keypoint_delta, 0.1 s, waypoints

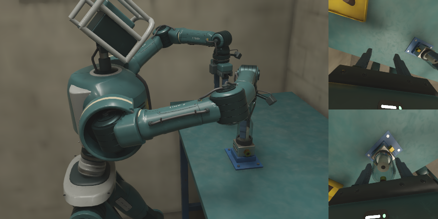R 263 550 992, 1 100 0, -40 0 -92, 66. L 210 481 1215, 0 100 -1, 27 -1 -96, 62. Base. Camera 670, -2 42 91, 100 5 0

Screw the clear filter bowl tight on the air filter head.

R500500499486500465515500536 L499500499502500502502499502 B500500500
